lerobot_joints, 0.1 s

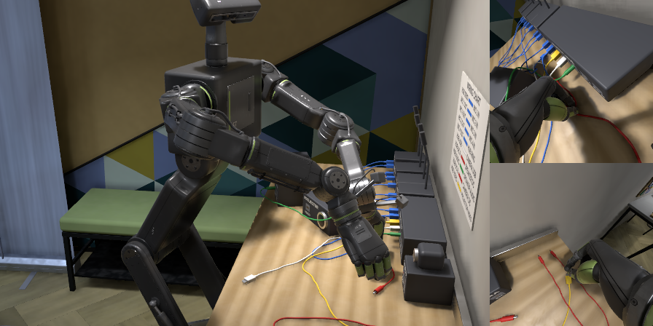R joints 101 52 -123 88 -120 47 -76, 611 -333 150, 17 30 -94, 74 -67 -8, 0, tips 10 46 123, 21 48 123, 7 44 68, -10 41 61, -22 40 55. L joints 68 -7 -95 51 -124 99 -22, 522 5 15, 14 -12 -98, 6 -99 13, 0, tips 15 -39 126, 17 -54 126, 6 -44 74, -10 -40 66, -21 -39 60. Torso joints 461. Base. Camera 845 -1393 794, -44 83 -35, 89 46 0
{"right_j1.pos": 101.5, "right_j2.pos": 51.6, "right_j3.pos": -122.7, "right_j4.pos": 87.8, "right_j5.pos": -119.8, "right_j6.pos": 46.9, "right_j7.pos": -75.9, "right_grip.pos": 0, "right_thumb_x.pos": 9.5, "right_thumb_y.pos": 45.8, "right_thumb_z.pos": 123.2, "right_index_x.pos": 21.3, "right_index_y.pos": 48.0, "right_index_z.pos": 122.9, "right_middle_x.pos": 6.6, "right_middle_y.pos": 44.1, "right_middle_z.pos": 68.2, "right_ring_x.pos": -9.6, "right_ring_y.pos": 41.2, "right_ring_z.pos": 60.6, "right_little_x.pos": -21.5, "right_little_y.pos": 39.9, "right_little_z.pos": 54.8, "left_j1.pos": 68.4, "left_j2.pos": -6.6, "left_j3.pos": -95.1, "left_j4.pos": 51.5, "left_j5.pos": -124.0, "left_j6.pos": 99.0, "left_j7.pos": -21.6, "left_grip.pos": 0, "left_thumb_x.pos": 14.9, "left_thumb_y.pos": -39.3, "left_thumb_z.pos": 125.6, "left_index_x.pos": 16.7, "left_index_y.pos": -53.7, "left_index_z.pos": 126.2, "left_middle_x.pos": 6.4, "left_middle_y.pos": -44.0, "left_middle_z.pos": 74.1, "left_ring_x.pos": -10.1, "left_ring_y.pos": -40.1, "left_ring_z.pos": 66.2, "left_little_x.pos": -21.3, "left_little_y.pos": -39.4, "left_little_z.pos": 59.7, "t1.pos": 461.0, "forward.pos": 0.0, "left.pos": 0.0, "turn_left.pos": 0.0}

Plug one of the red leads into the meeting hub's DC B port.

{"right_j1.pos": 101.5, "right_j2.pos": 51.6, "right_j3.pos": -122.7, "right_j4.pos": 87.8, "right_j5.pos": -119.8, "right_j6.pos": 46.8, "right_j7.pos": -75.9, "right_grip.pos": 0, "right_thumb_x.pos": 11.4, "right_thumb_y.pos": 46.8, "right_thumb_z.pos": 124.2, "right_index_x.pos": 21.2, "right_index_y.pos": 47.8, "right_index_z.pos": 122.8, "right_middle_x.pos": 5.9, "right_middle_y.pos": 44.0, "right_middle_z.pos": 69.2, "right_ring_x.pos": -9.6, "right_ring_y.pos": 41.3, "right_ring_z.pos": 60.6, "right_little_x.pos": -21.3, "right_little_y.pos": 39.9, "right_little_z.pos": 54.7, "left_j1.pos": 68.5, "left_j2.pos": -6.8, "left_j3.pos": -95.1, "left_j4.pos": 51.0, "left_j5.pos": -124.1, "left_j6.pos": 98.0, "left_j7.pos": -22.5, "left_grip.pos": 0, "left_thumb_x.pos": 16.4, "left_thumb_y.pos": -55.3, "left_thumb_z.pos": 119.6, "left_index_x.pos": 18.7, "left_index_y.pos": -38.2, "left_index_z.pos": 120.3, "left_middle_x.pos": 6.4, "left_middle_y.pos": -44.0, "left_middle_z.pos": 72.1, "left_ring_x.pos": -10.1, "left_ring_y.pos": -40.0, "left_ring_z.pos": 64.2, "left_little_x.pos": -21.3, "left_little_y.pos": -39.4, "left_little_z.pos": 57.7, "t1.pos": 461.0, "forward.pos": 0.1, "left.pos": 0.1, "turn_left.pos": 0.0}
